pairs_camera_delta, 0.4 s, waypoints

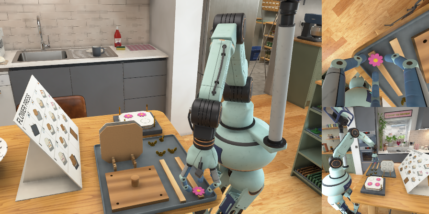R 119 245 841, -2 91 41, -72 -30 62, 50, tips 0 -33 147, 29 17 147, -28 17 147. Base. Camera 1545, 2 -91 -40

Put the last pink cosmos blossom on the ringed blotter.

position x=+1 y=+10 z=+3 rotation rx=+0.0 ry=+0.1 rz=+0.1 grip=-12 thumb thumb_x=+0 thumb_y=+7 thumb_z=+0 index index_x=-6 index_y=-4 index_z=+0 middle middle_x=+5 middle_y=-3 middle_z=+0 | base forward=+0 left=+0 turn_left=+0.0
